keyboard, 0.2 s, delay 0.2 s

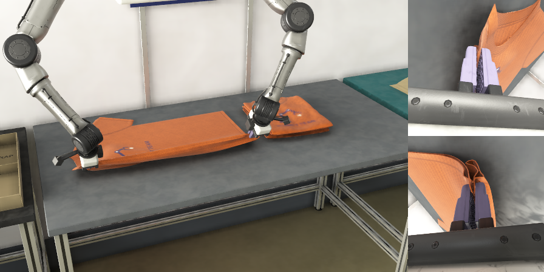R 184 851 1659, -19 83 52, 29 55 -78, 4. L -403 852 1441, -19 83 52, -29 -56 78, 5. Base. Camera 1718, 0 46 89, 100 1 0

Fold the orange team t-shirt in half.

R> d4 f6 s10 i2 j1 x4 L> d4 f7 s10 i2 j1 x5
